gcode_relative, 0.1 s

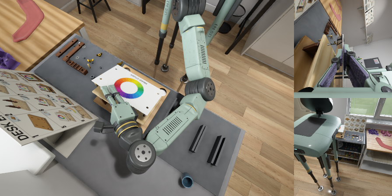R 703 -37 947, -45 -87 -21, -40 -1 92, 1. Base. Camera 804 170 1375, -34 -18 -92, -57 82 5

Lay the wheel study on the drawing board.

G91 G1 X2.1 Y-0.3 Z-5.3 A-0.2 B-0.3 C0.0 S0.0
